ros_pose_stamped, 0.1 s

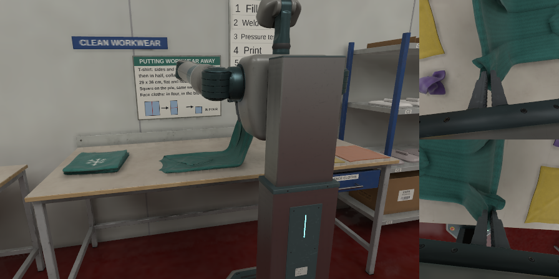R 415 -49 1019, 0 -13 -99, -1 -99 13, 8. L 628 -50 1018, 0 -13 -99, 0 99 -13, 8. Base. Camera -854 454 1285, 95 -20 -24, -21 -98 -2
right_pose: {position: {x: 0.4150, y: -0.0490, z: 1.0186}, orientation: {x: 0.998, y: -0.003, z: 0.000, w: 0.065}}
right_gripper: {position: 0.0078}
left_pose: {position: {x: 0.6278, y: -0.0496, z: 1.0177}, orientation: {x: 0.000, y: -0.998, z: 0.064, w: 0.002}}
left_gripper: {position: 0.0084}
base: {forward: 0.0000, left: 0.0000, turn_left: 0.000}

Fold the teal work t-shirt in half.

right_pose: {position: {x: 0.4149, y: -0.0449, z: 1.0190}, orientation: {x: 0.998, y: -0.003, z: 0.000, w: 0.068}}
right_gripper: {position: 0.0064}
left_pose: {position: {x: 0.6280, y: -0.0453, z: 1.0180}, orientation: {x: 0.000, y: -0.998, z: 0.066, w: 0.002}}
left_gripper: {position: 0.0072}
base: {forward: 0.0000, left: 0.0344, turn_left: 0.000}
